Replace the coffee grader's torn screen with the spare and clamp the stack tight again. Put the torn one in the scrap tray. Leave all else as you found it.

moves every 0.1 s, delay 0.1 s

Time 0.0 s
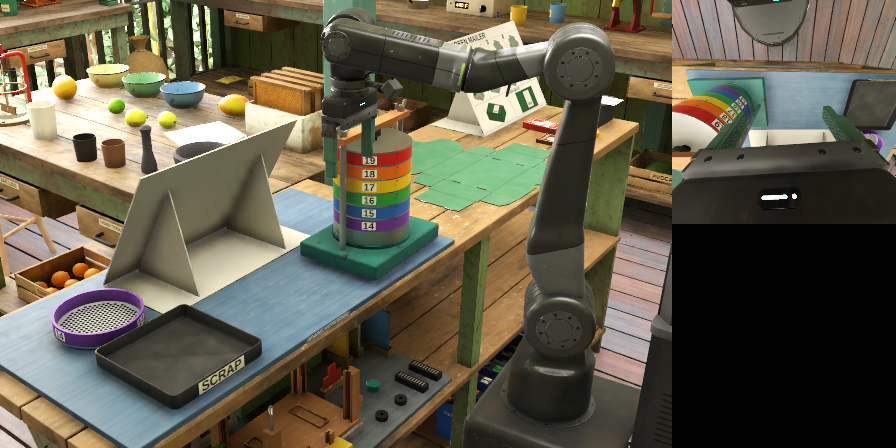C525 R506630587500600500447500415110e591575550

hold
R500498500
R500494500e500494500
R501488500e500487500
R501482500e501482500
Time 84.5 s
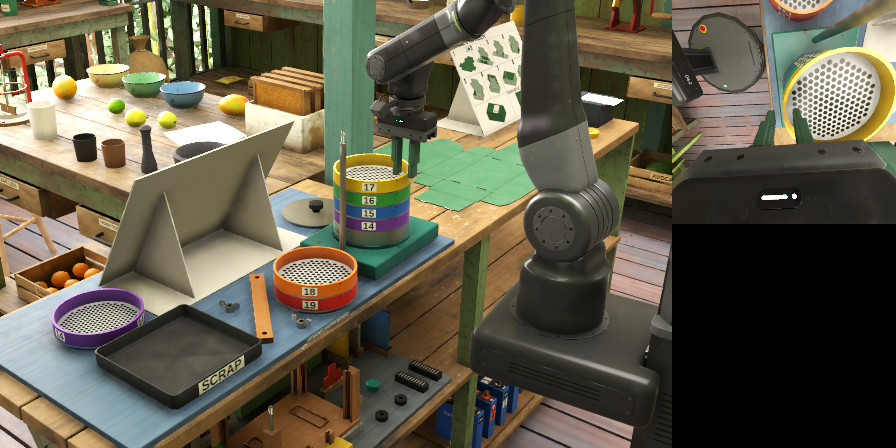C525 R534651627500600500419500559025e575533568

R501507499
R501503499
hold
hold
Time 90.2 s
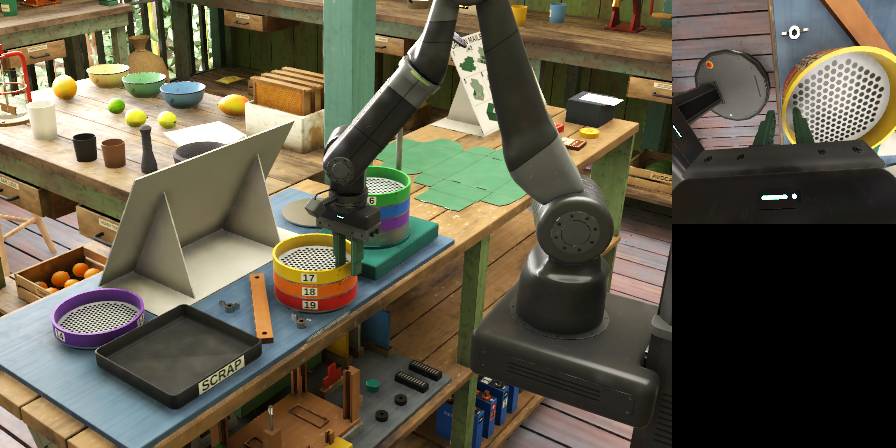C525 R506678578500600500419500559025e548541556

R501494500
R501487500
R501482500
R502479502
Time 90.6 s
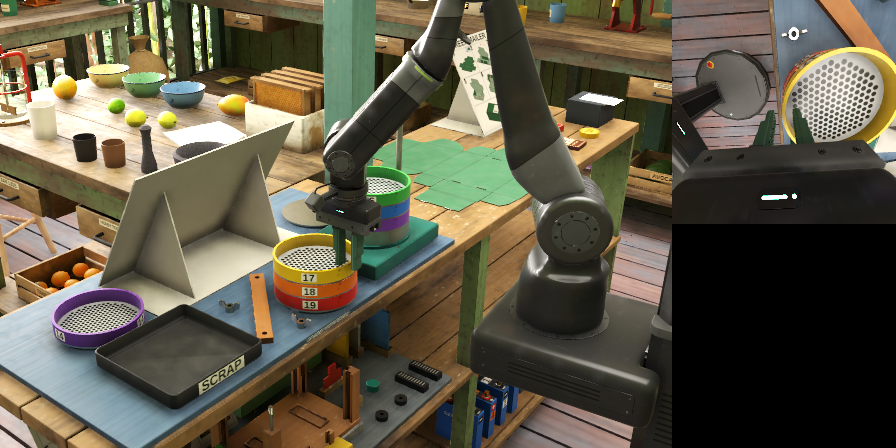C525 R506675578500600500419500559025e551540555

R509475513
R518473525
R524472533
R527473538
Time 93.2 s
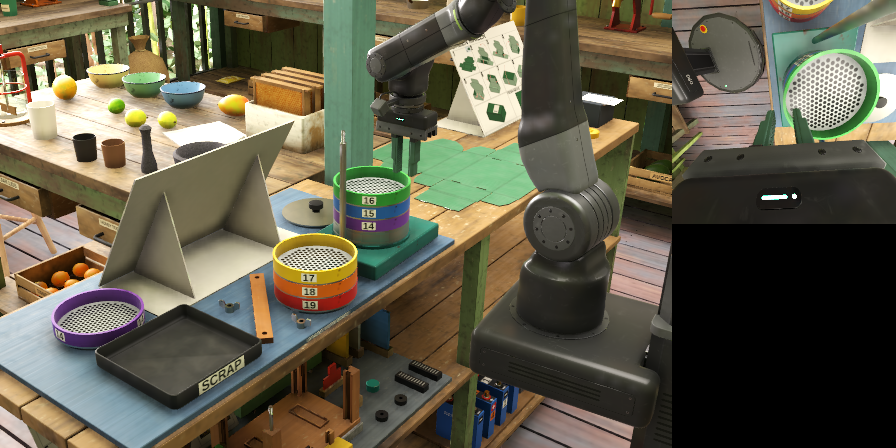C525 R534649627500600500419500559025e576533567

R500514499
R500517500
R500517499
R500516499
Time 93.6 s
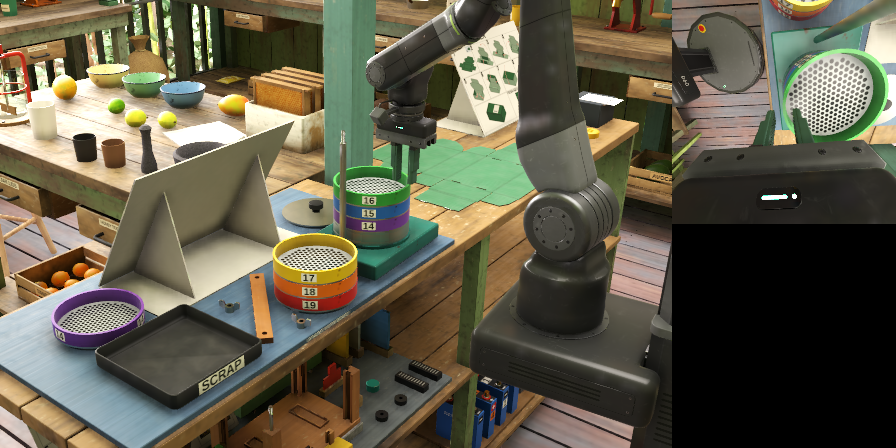C525 R534654627500600500419500559025e573534569

R500514499
R500511499
R500507499
R501503500
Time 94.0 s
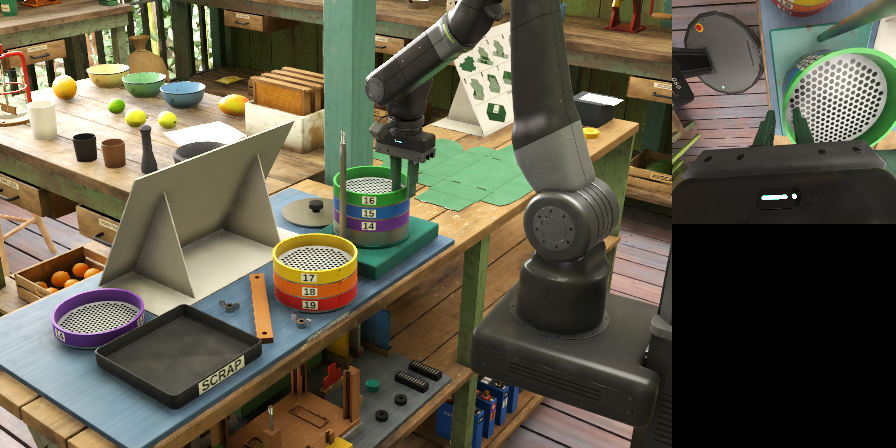C525 R534661626500600500419500559025e569536573

hold
hold
R500500499500500500476
hold
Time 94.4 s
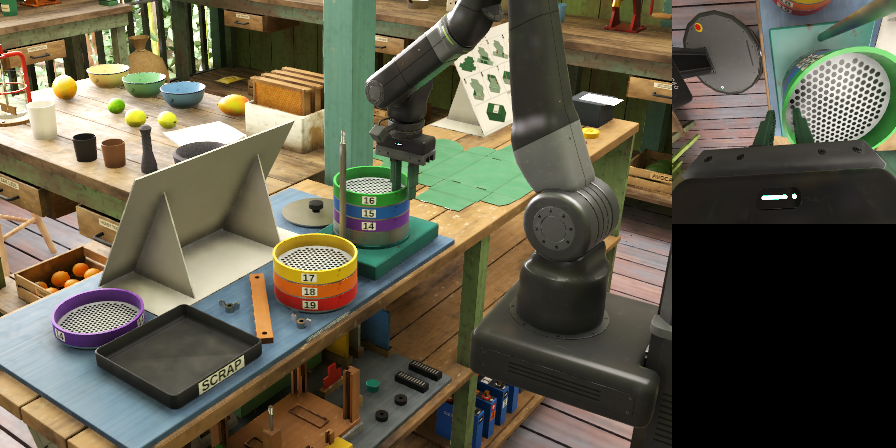C525 R534662627500600500419500559025e569536573

hold
hold
hold
hold
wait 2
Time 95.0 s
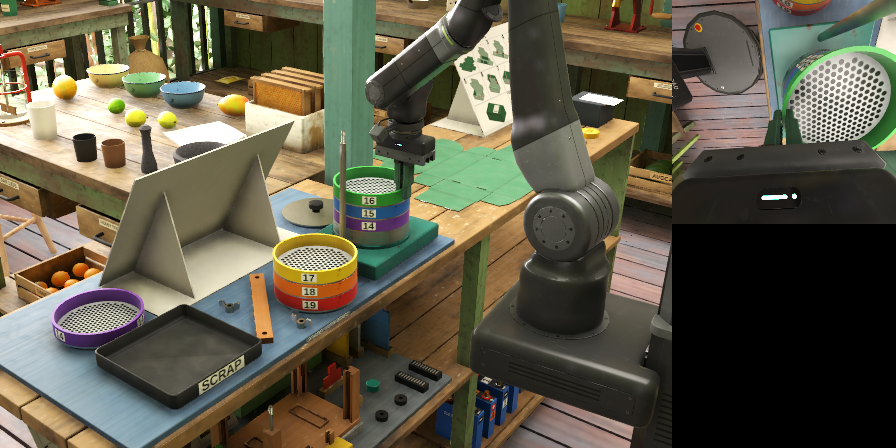C525 R534662627500600500419500559005e569536573

R501495499
R501491499
R500487500
R502484498
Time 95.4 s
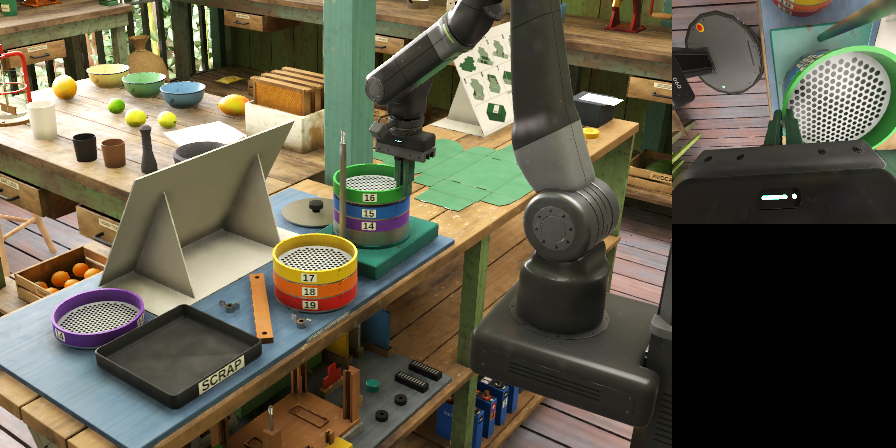C525 R534660626500600500419501559005e570536572

R512484489
R522486477
R524488466
R521490459
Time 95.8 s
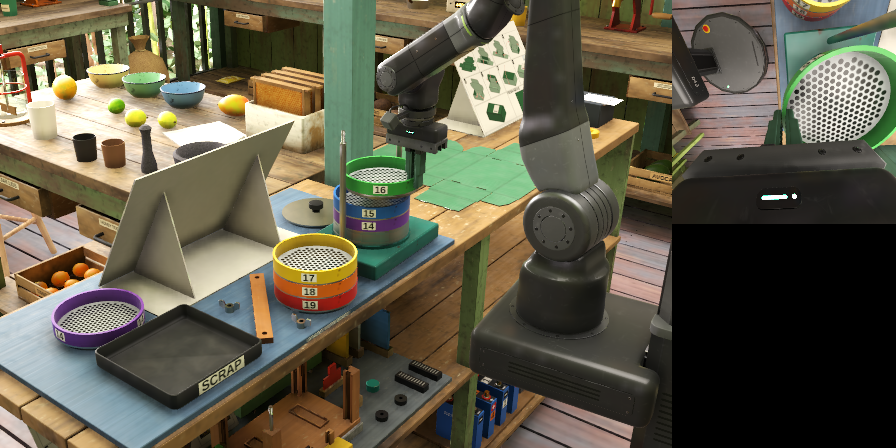C525 R540653620500600500419500559005e577533565

R513493454
R503496451
R491498451
R480499453
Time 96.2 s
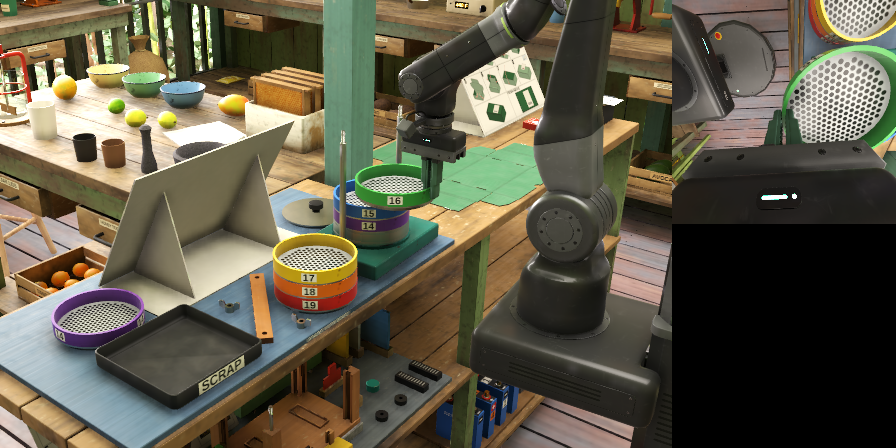C525 R544651599500600500419500559005e591530552

R470501460
R462502467
R456504475
R454505482
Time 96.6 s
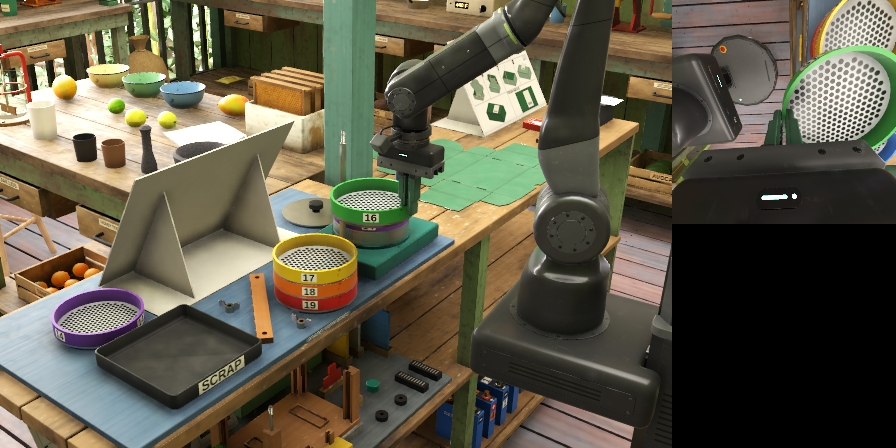C525 R530652582501600500419500558005e591530550

R454506489
R457507494
R464509498
R472510500
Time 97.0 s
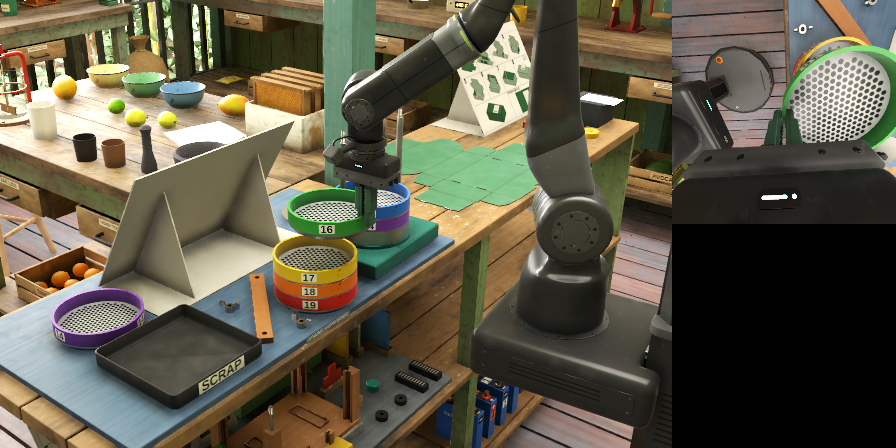C525 R511655578501600500419501559005e575532552

R484512500
R495512500
R501509500
R501506500
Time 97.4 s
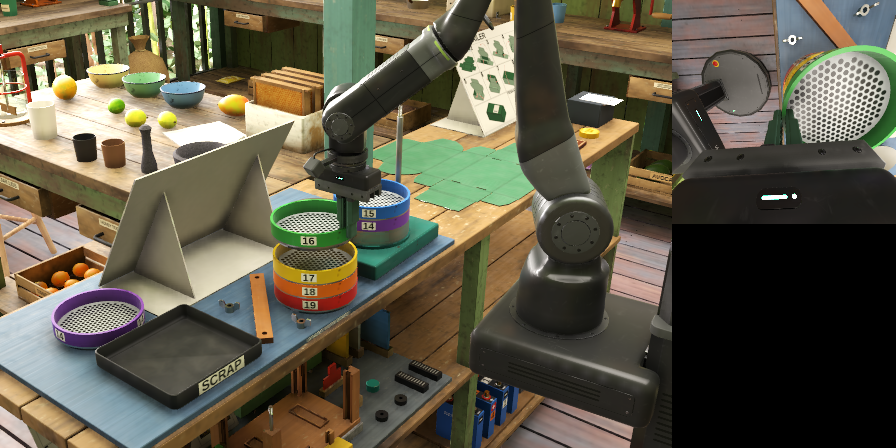C525 R505660578501600500419501559005e564534553

hold
hold
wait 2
R501499501
hold
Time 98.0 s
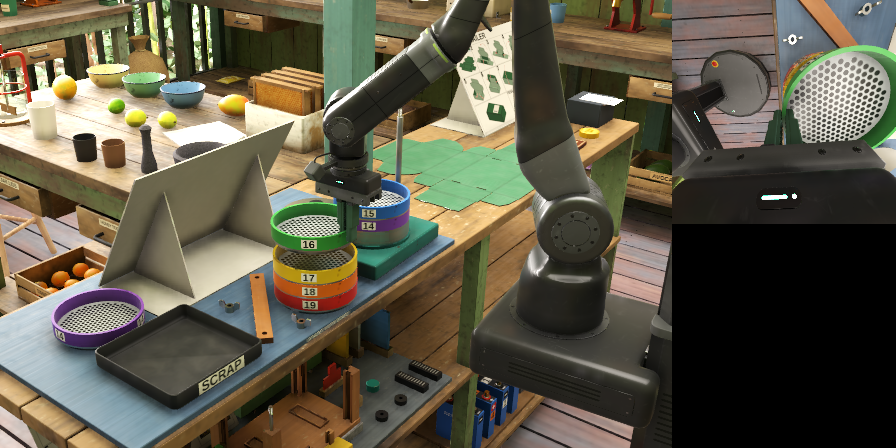C525 R505662578500600500419500559005e563535554

hold
hold
R502508500
R502517501
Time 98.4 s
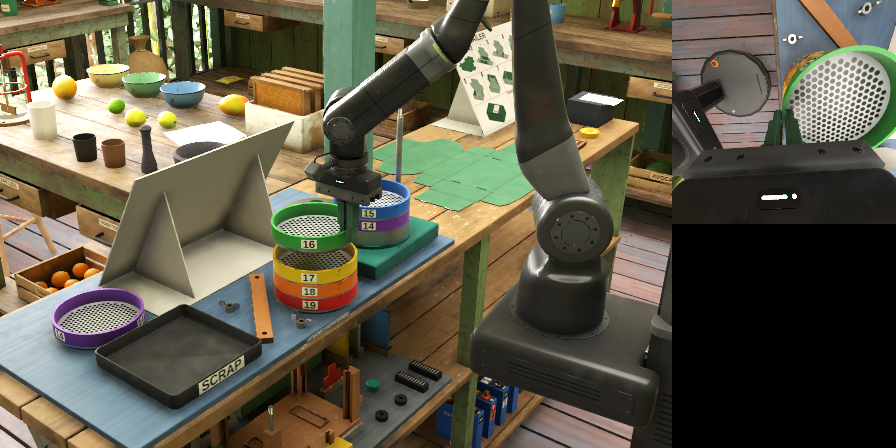C525 R505662578500600500419500559005e563535554

R501519501
R501516500501501501500
R501511500
R501506500
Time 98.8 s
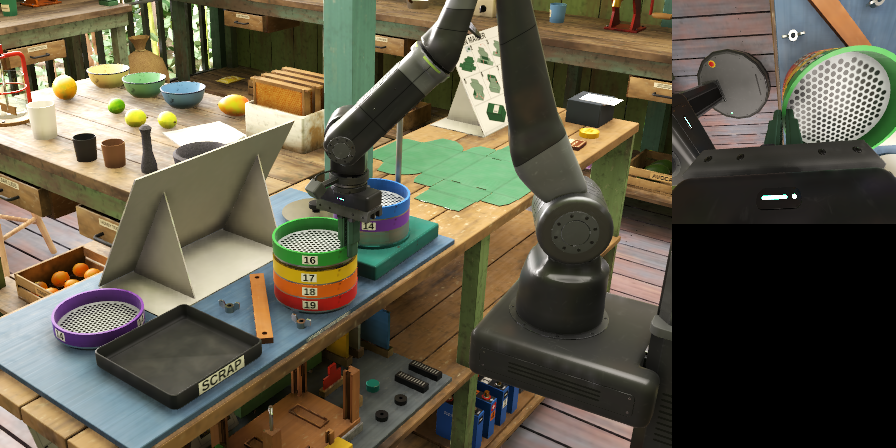C525 R506670578500600500419500559005e556537555

R501502500
hold
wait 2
R501499500500500500520
hold
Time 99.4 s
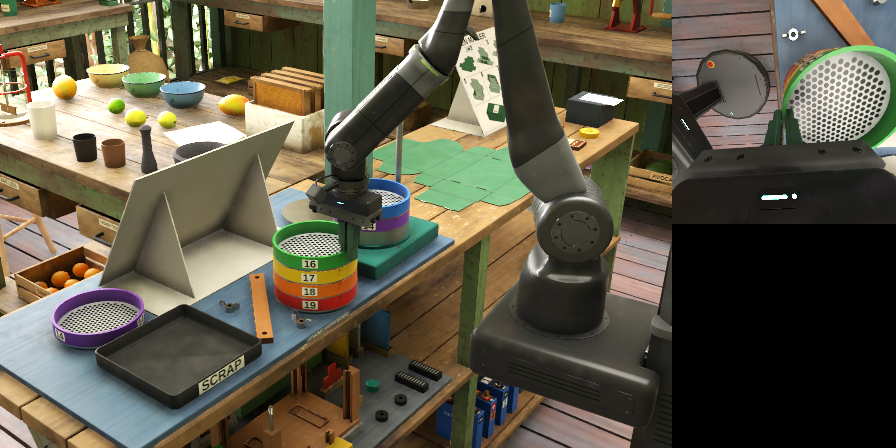C525 R506672578500600500419500559005e555538555

hold
hold
R501500500
hold
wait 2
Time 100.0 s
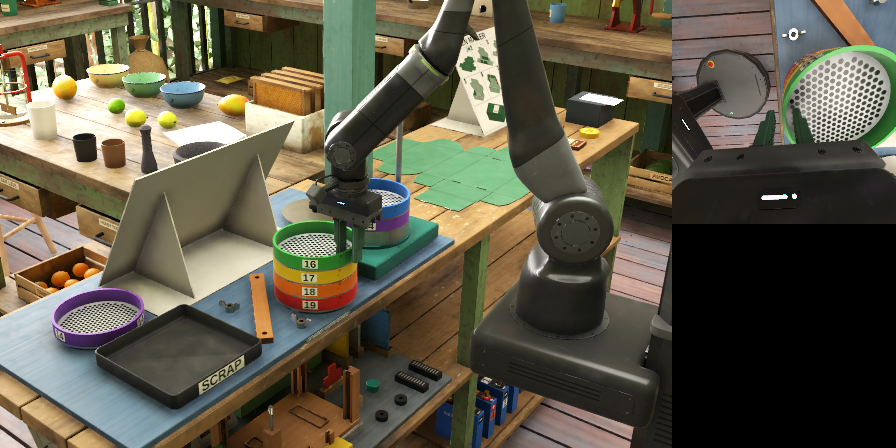C525 R506672578500600500419500559025e555538555

R501494500
R501487500
R501482500
R502479502
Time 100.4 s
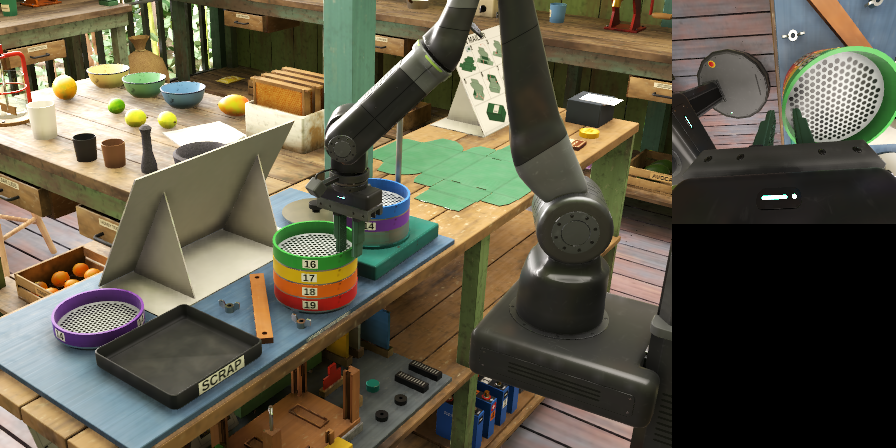C525 R506668578500600500419500559025e557537554

R508478511
R515480521
R521482531
R525483537
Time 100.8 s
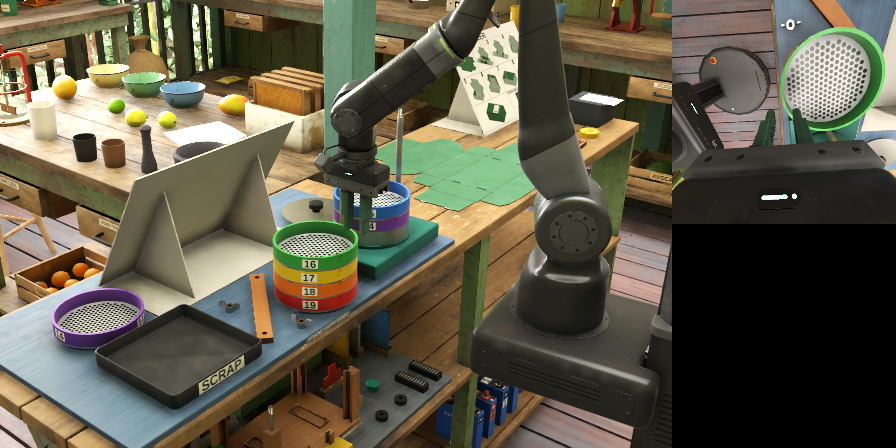C525 R510659585500600500419500559025e566534555

R528485542
R529487544
R527489545
R526491545
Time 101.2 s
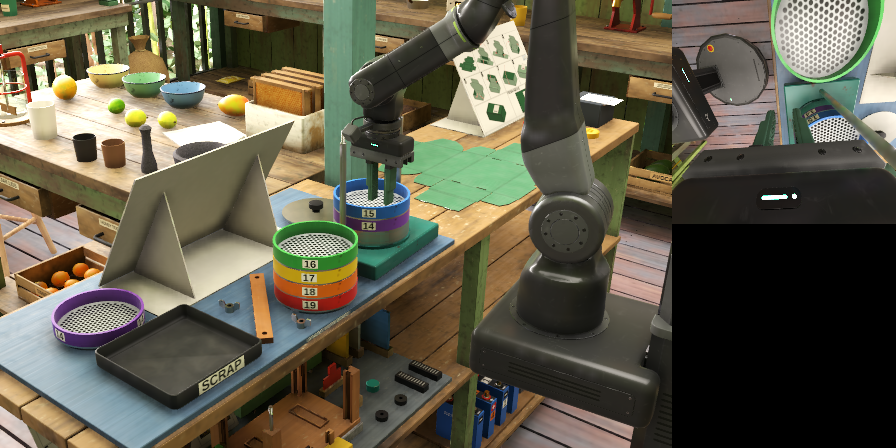C525 R522653604499600500419500559025e575532559

R523494543
R520498538
R516501532
R512504524
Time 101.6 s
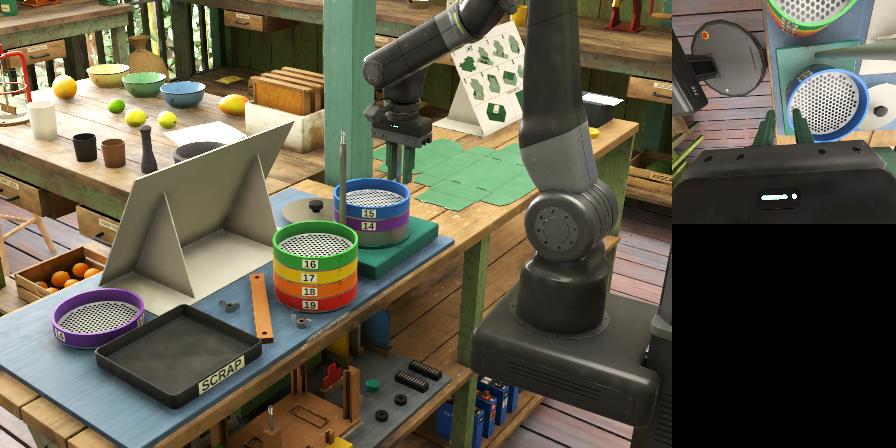C525 R532651622500600500419500559025e576533564

R506509513500499500500
R502512503
R500511500
R500507499
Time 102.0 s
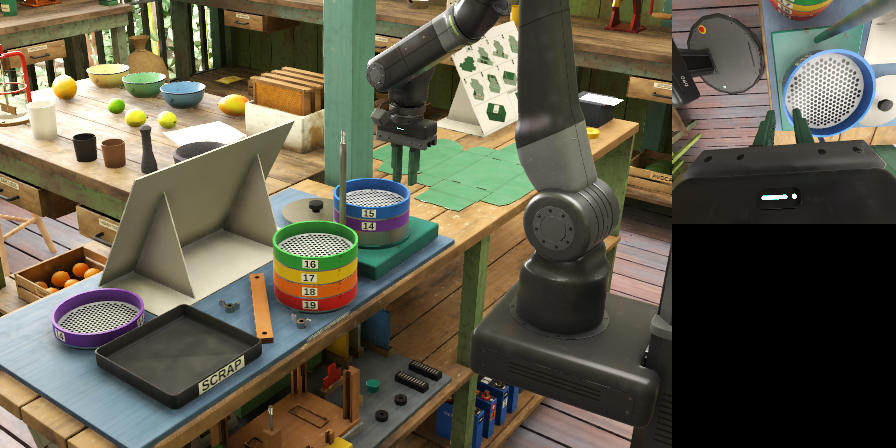C525 R534655627500600499419500559025e573534569

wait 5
R500500499
hold
hold
hold
R500507499
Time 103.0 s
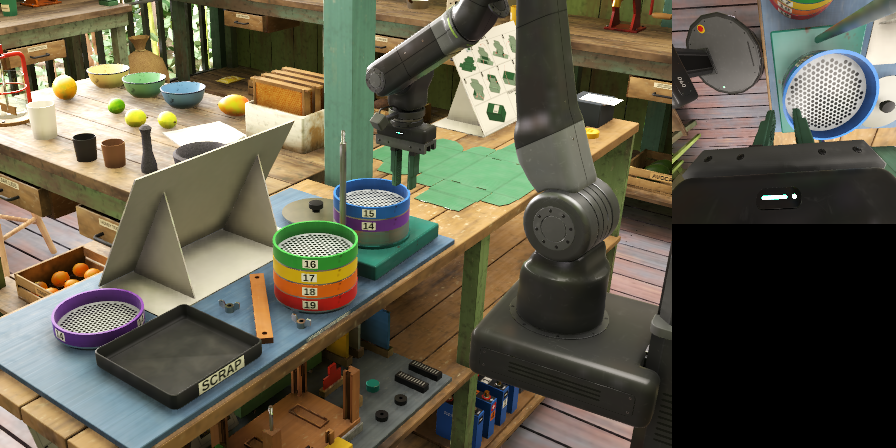C525 R534656626500600500419500559025e572535570

R500514499
R500517499
R501517500
R501516500
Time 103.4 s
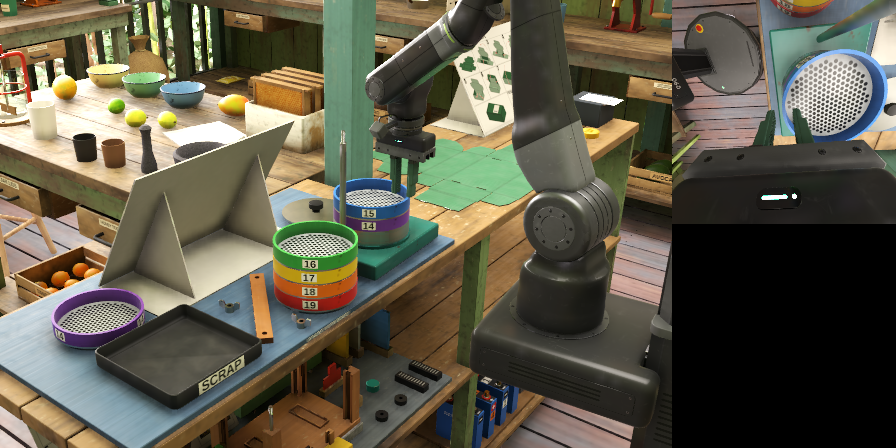C525 R534661626500600500419500559025e569536573

R500515499
R500511499
R501507499
R501503499
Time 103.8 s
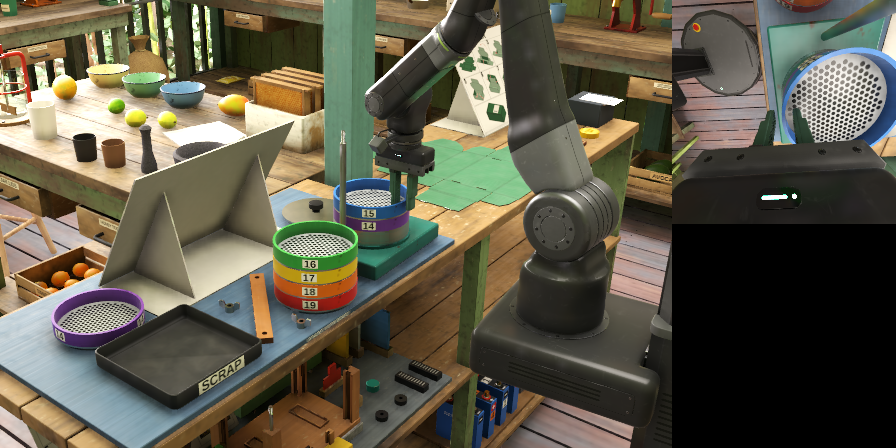C525 R534668627500600500419500559025e565538577

hold
hold
R500499499501500500476
hold
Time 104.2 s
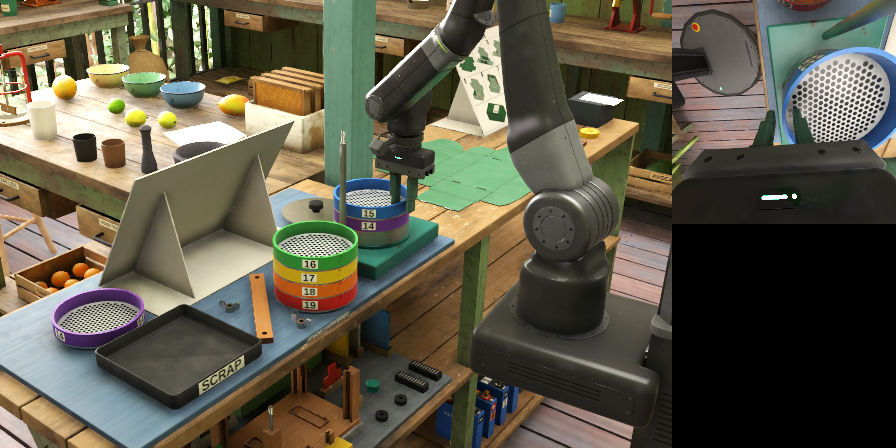C525 R534669626500600500419500559025e565538577

hold
R501500500
hold
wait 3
R500496499
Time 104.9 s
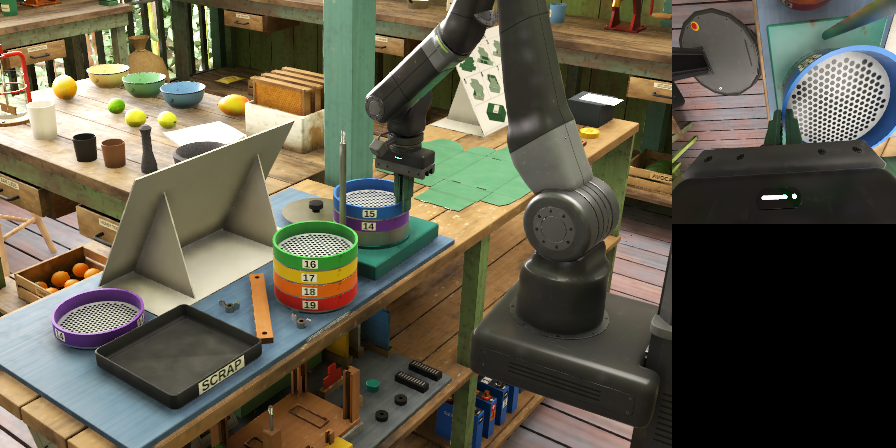C525 R534669626500600500419500559005e565538577

R500492499
R500487500500500500500
R502484498
R511482490
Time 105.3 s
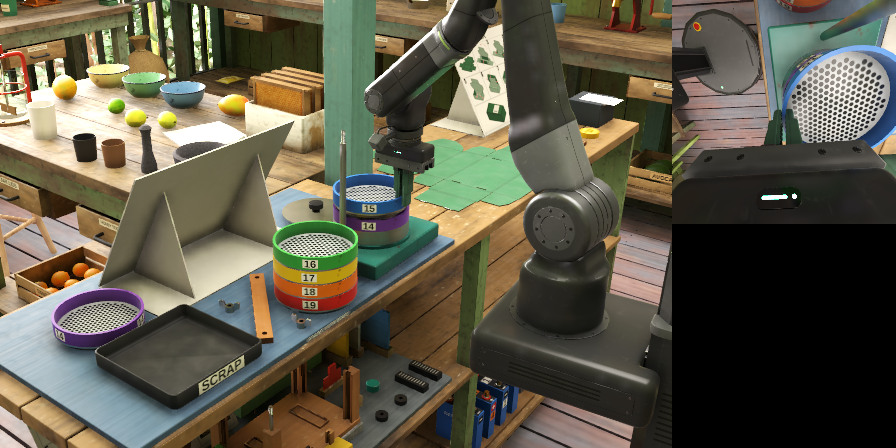C525 R534665626500600500419500559005e566537575

R520482479
R524482469
R522483462
R514484456
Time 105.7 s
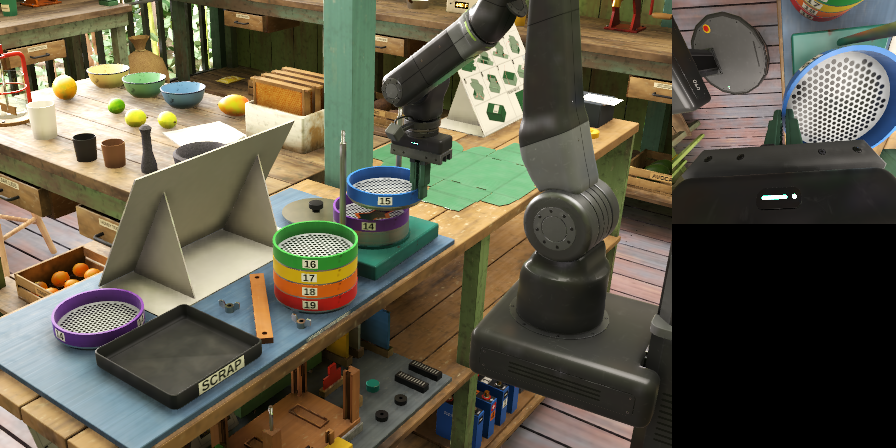C525 R542657616500600500419500559005e577533565

R505485452
R494487451
R484489453
R473490458
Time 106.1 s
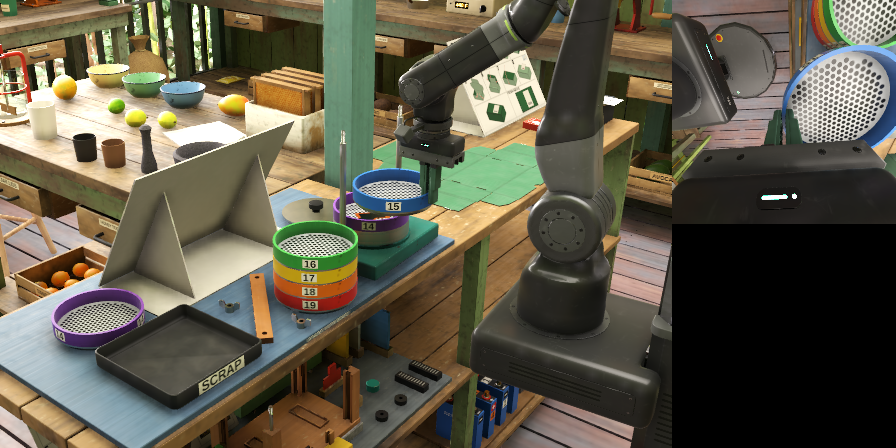C525 R542651595501600501419500559005e592530551

R464492464
R456494472
R452496480
R452498488
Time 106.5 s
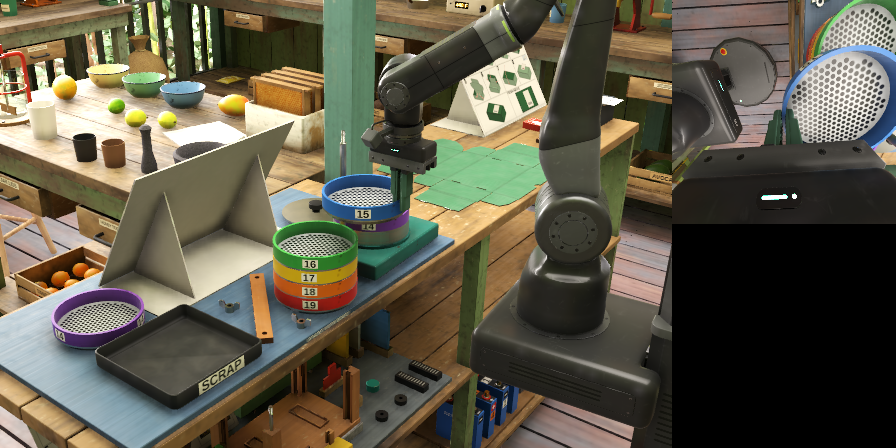C525 R526648581501600501419500559005e591530550

R455501494
R462504498
R471506500
R484509500
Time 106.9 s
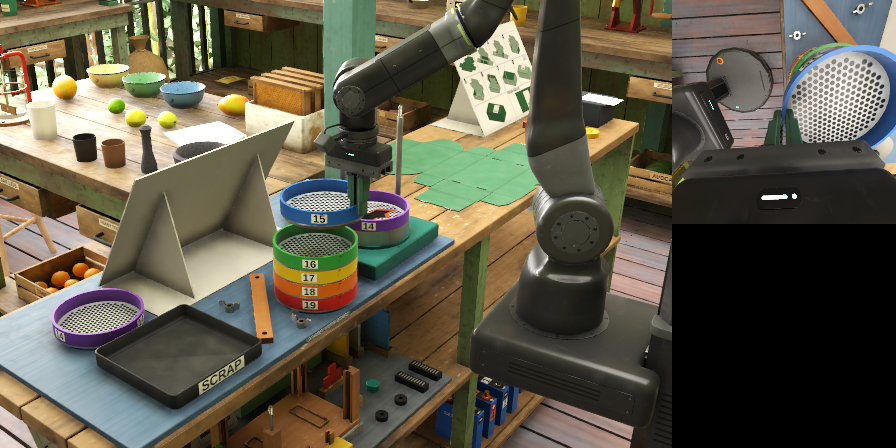C525 R508650578501600500419501559005e576532552

R496511500
R501509500
R501506501
hold
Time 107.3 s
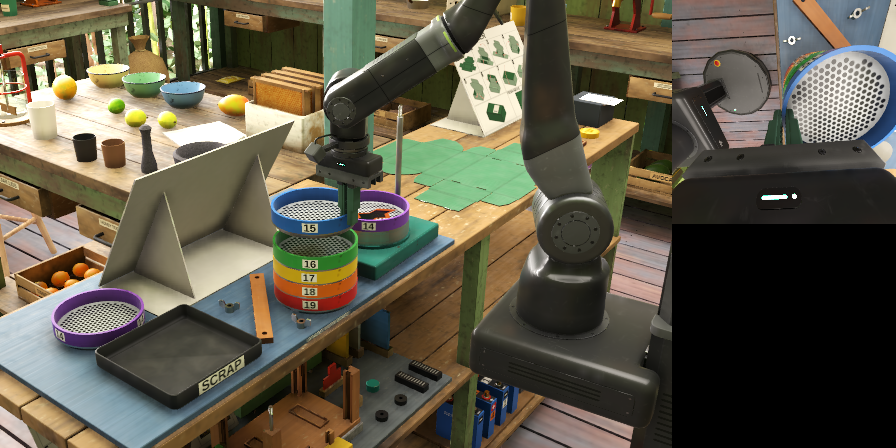C525 R506654578500600500419500559005e570533553

R500500500
hold
R501499500
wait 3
R501499501
hold
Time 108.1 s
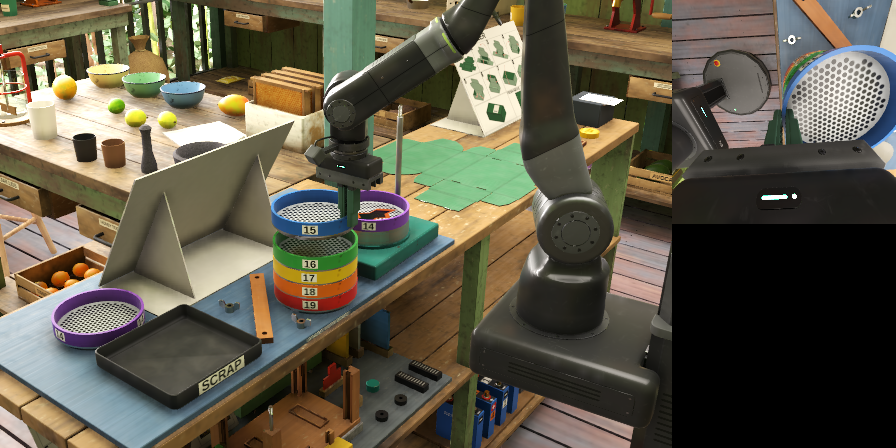C525 R506655578500600500419500559005e569533553

hold
R501499500
hold
R501504500
R501513500
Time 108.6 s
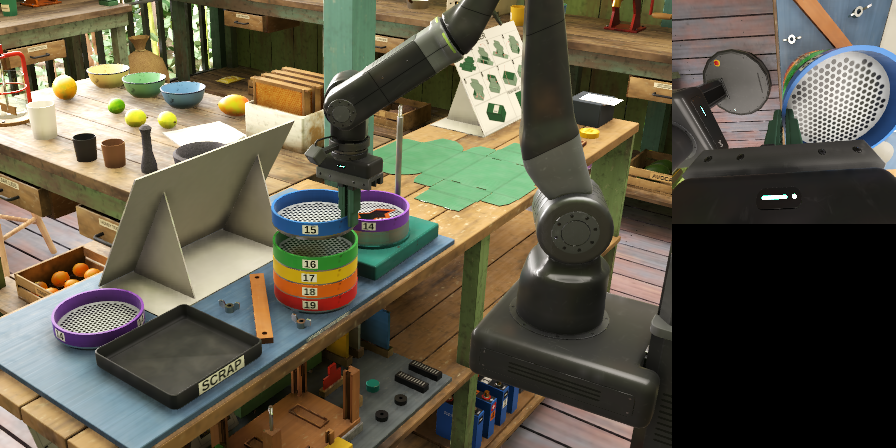C525 R506655578500600500419500559005e569533553

R501518500
R500518500
R500515500
R501509500
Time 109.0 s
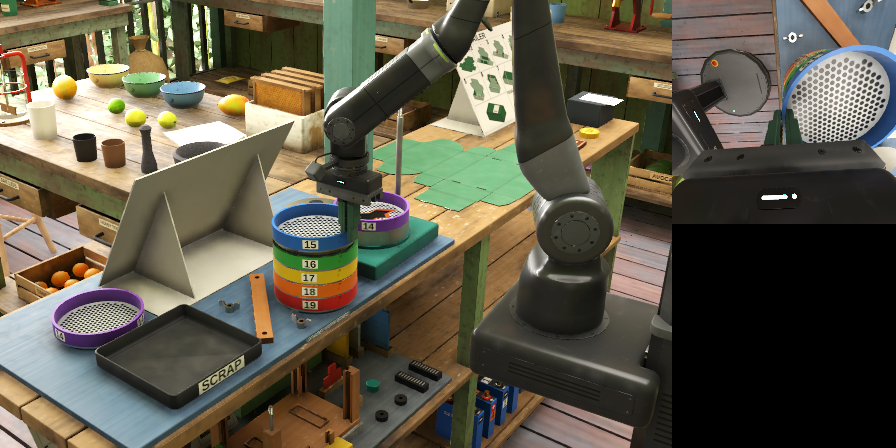C525 R506663578501600500419501559005e563535554

R501504500
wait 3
R501500500500500500521
hold
hold
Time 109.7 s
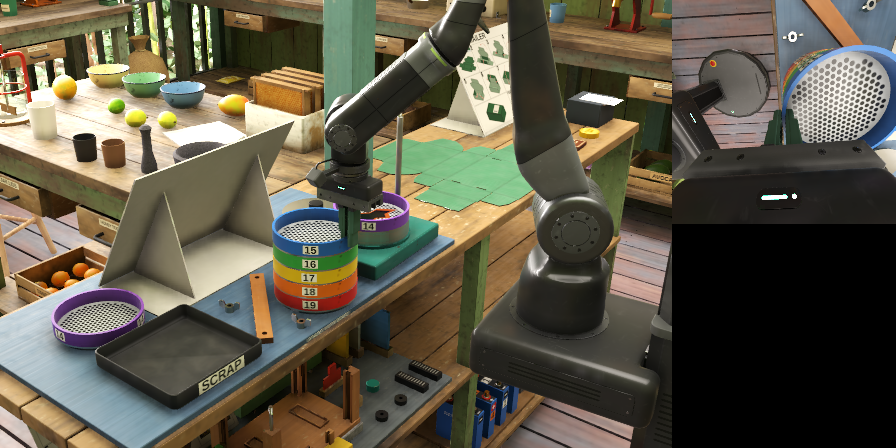C525 R506665578500600500419500559005e561536554

hold
hold
hold
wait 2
R501494500
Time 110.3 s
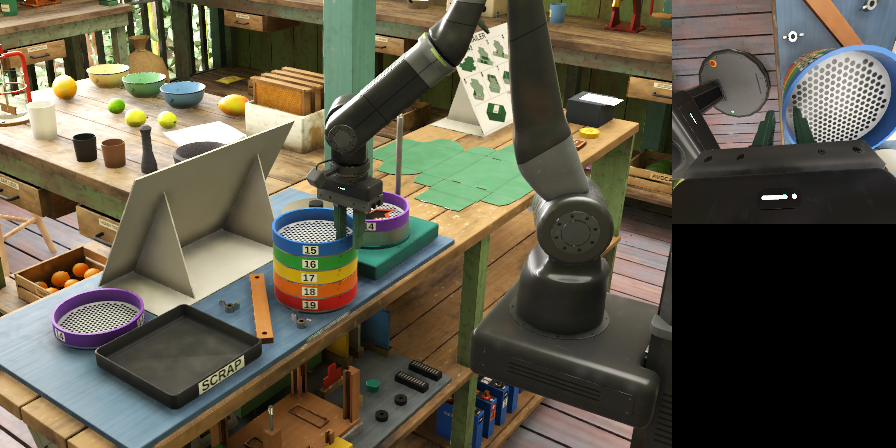C525 R506665578500600500419500559026e561536554

R501487500
R501482500
R502480502
R508480511
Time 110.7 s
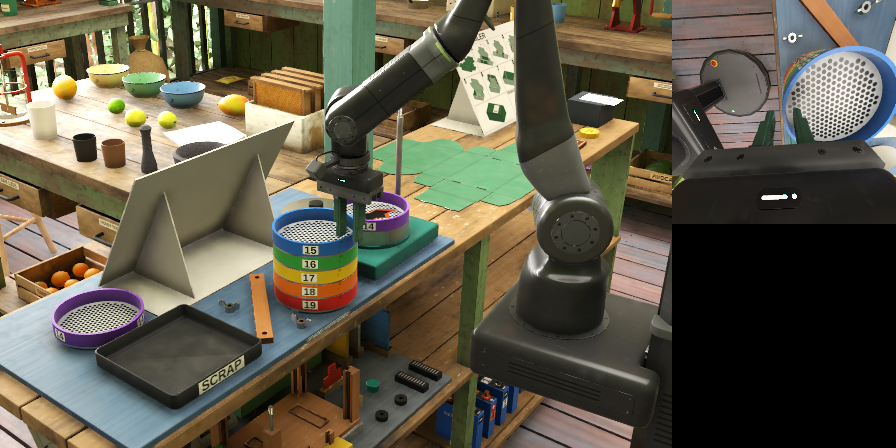C525 R506660578500600500419500559026e565534553

R516482523
R522487533
R526492539
R528496543
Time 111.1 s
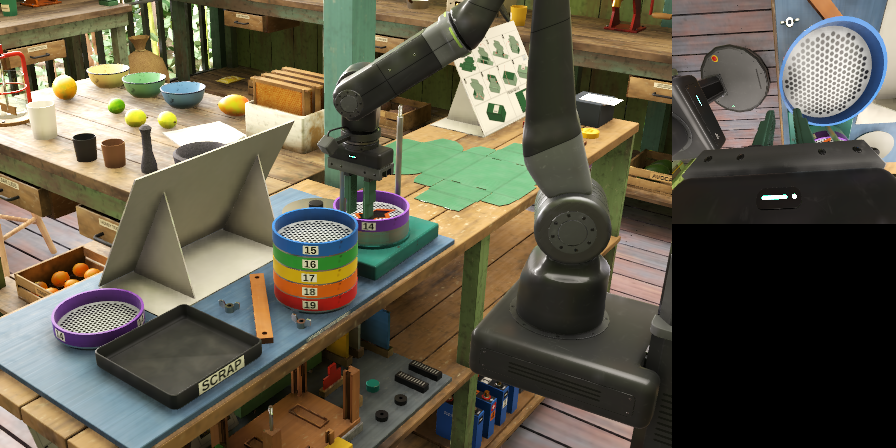C525 R512652588500600500419500559026e573532555

R529500545
R528504546
R525506545
R522509541
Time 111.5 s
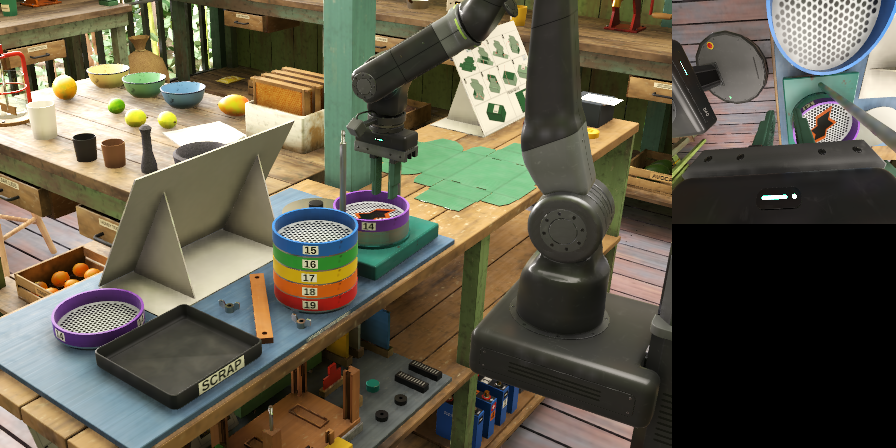C525 R524652607499600500419500559026e575532560

R519511536
R515512529
R511512522
R506514512
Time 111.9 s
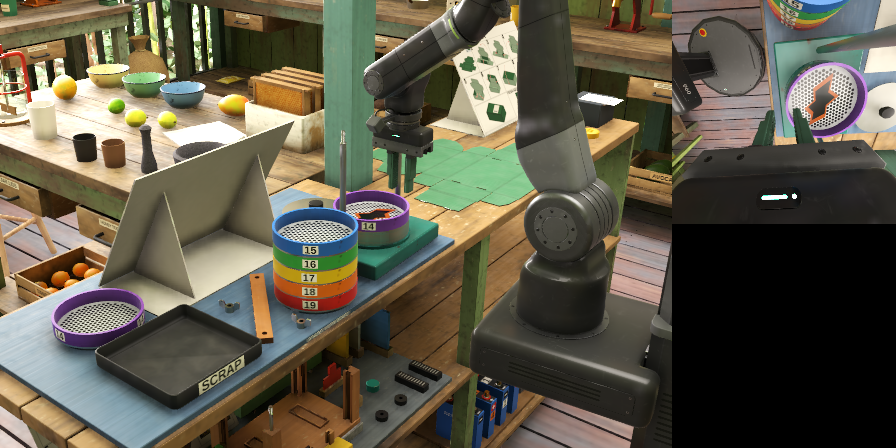C525 R532657623500600500419500559026e572534569

R502514503
R501510499
R500506499
R500503499
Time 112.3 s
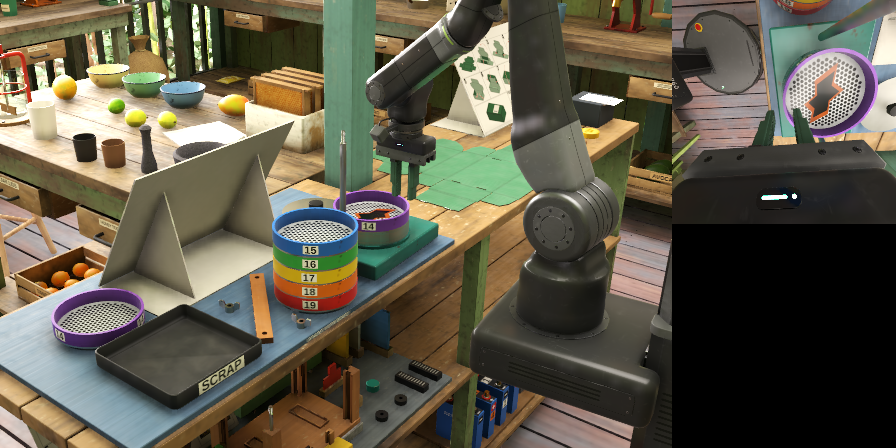C525 R534662627500600500419500559026e569536573

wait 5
R500499499
hold
hold
hold
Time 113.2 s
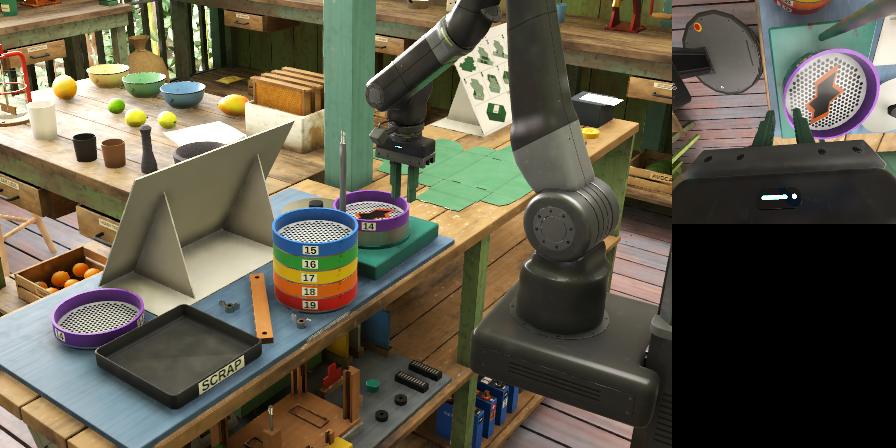C525 R534663626500600500419500559026e568536574

R500507499
R500515499
R500518499
R501517499
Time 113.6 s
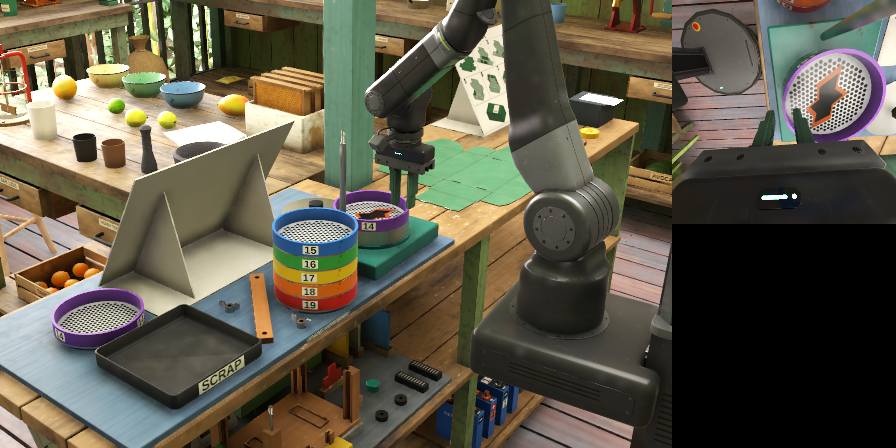C525 R534667626500600500419500559026e566537576

R501516499
R500515499
R500511500
R501507499
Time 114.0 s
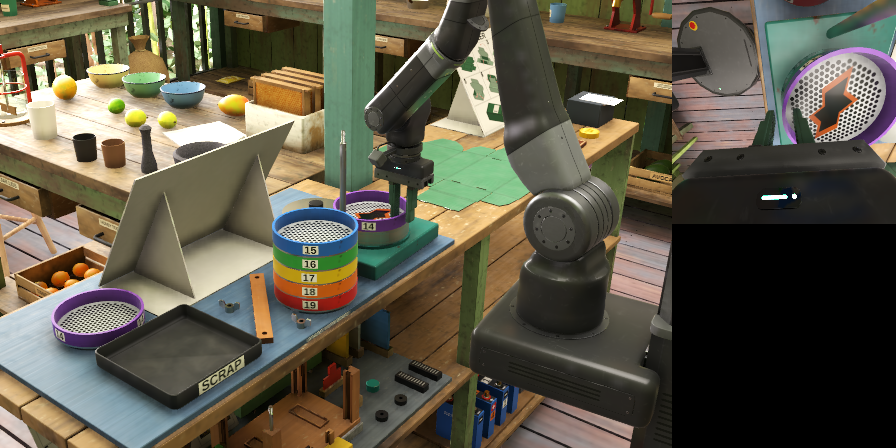C525 R534675626500600500419500559026e561540580

R501503499
hold
hold
R500499499500500500475
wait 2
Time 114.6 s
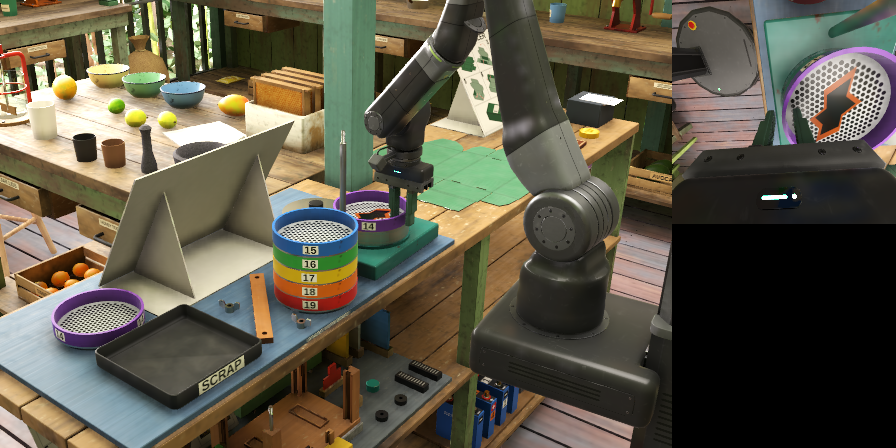C525 R533676626500600500419500559026e560541581

hold
hold
hold
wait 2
R501496499
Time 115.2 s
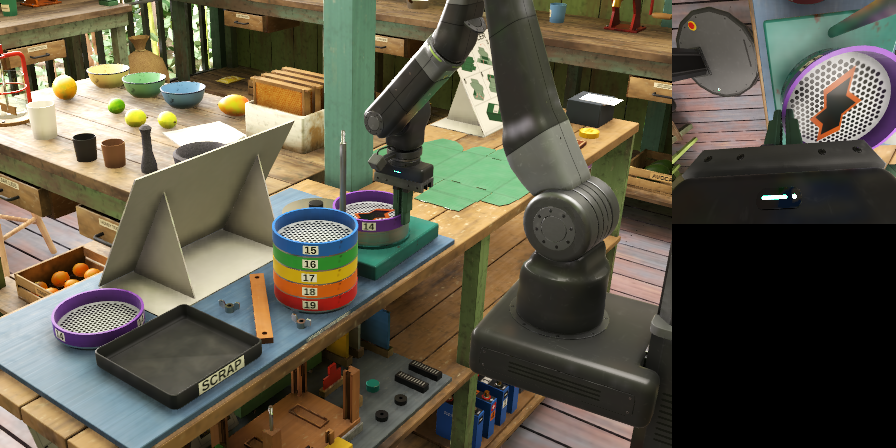C525 R533676626500600500419500559005e560541581

R501491499
R500486499
R502483498
R510480491
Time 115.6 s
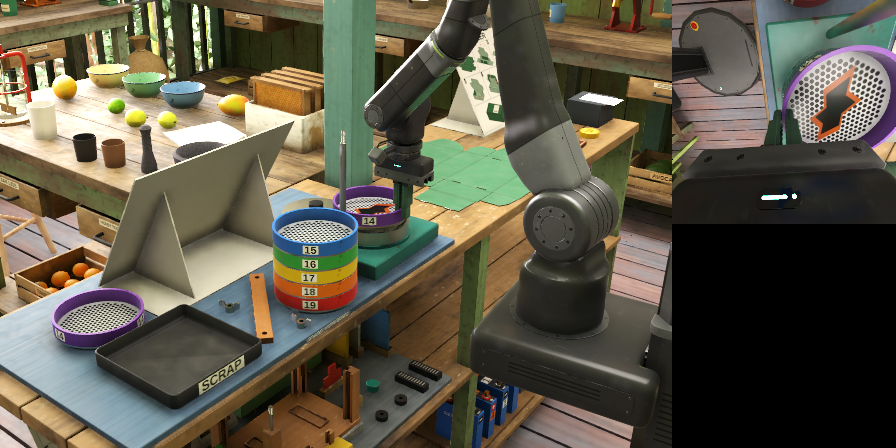C525 R534672626501600500419501559005e562540579

R519476481
R523474471
R521473464
R515474458
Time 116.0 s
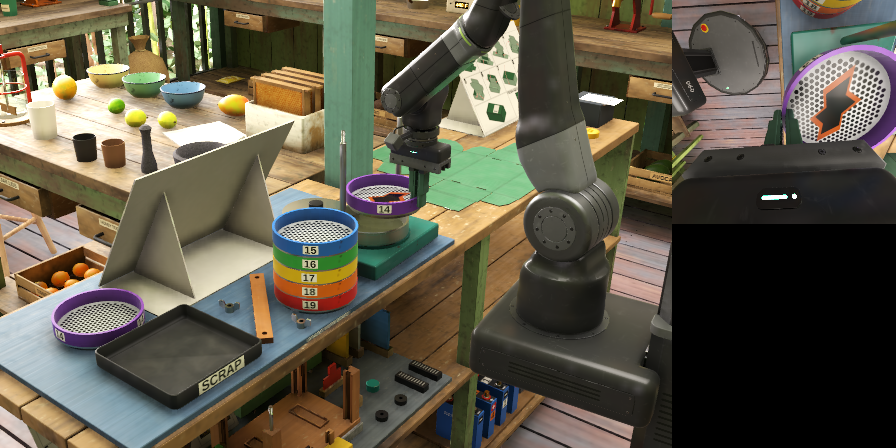C525 R542661617500600500419500559005e573534568

R507476454
R496479451
R487482450
R480485451
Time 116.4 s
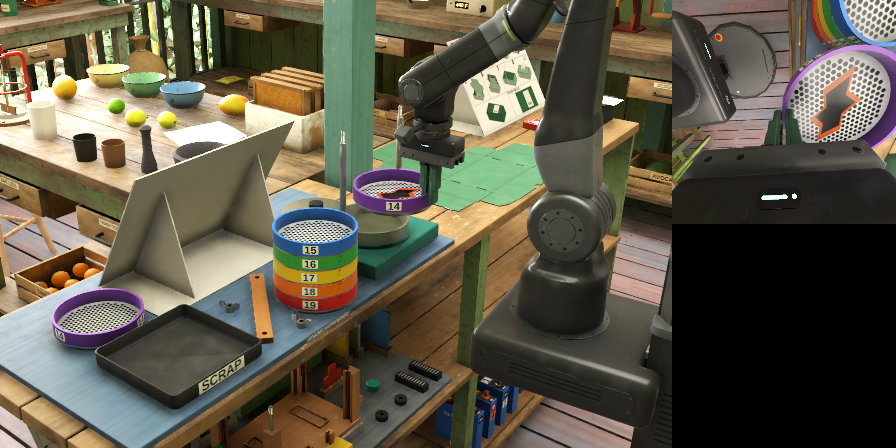C525 R543652596501600501419500559005e591530552

R474488453
R469491455
R465494457
R463497459
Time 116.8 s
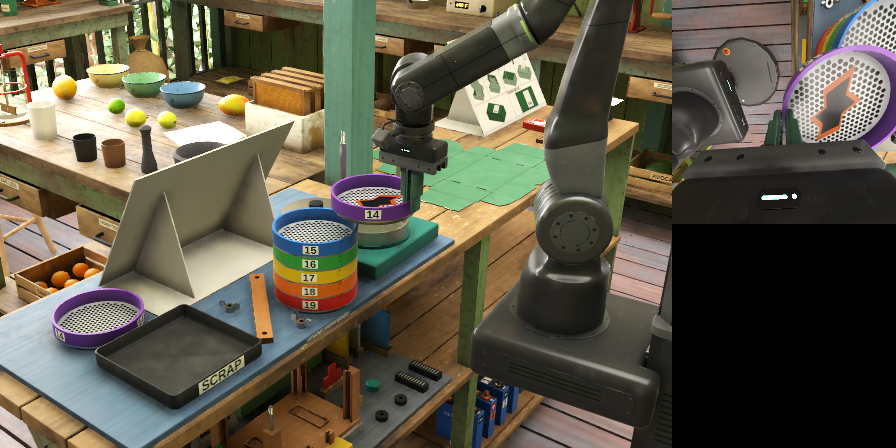C525 R531647576501600501419500559005e598530549

R461498460
R459500462
R457502463
R456504465
